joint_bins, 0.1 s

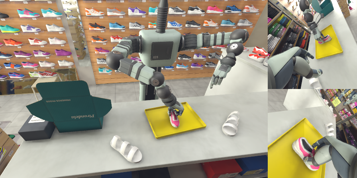R joints 95 23 74 90 43 -16 -106, 477 6 35, 0 -5 -100, 1 100 -5, 19, tips 13 17 104, 13 60 105, 5 36 62, -8 34 55. L joints 121 73 79 126 62 -14 -78, 417 225 185, 0 0 -100, -64 76 0, 27, tips 12 -12 104, 13 -67 105, 5 -37 62, -9 -34 55. Torso joints 832. Base. Camera 951 -270 586, -80 8 -59, 10 99 -1

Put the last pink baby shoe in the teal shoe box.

128 128 128 128 128 128 128 5 129 132 126 129 124 126 128 128 128 128 128 128 128 128 128 128 128 128 128 86 128 128 128 128 128 128 128 128 128 128 128 128 128 128 128 128
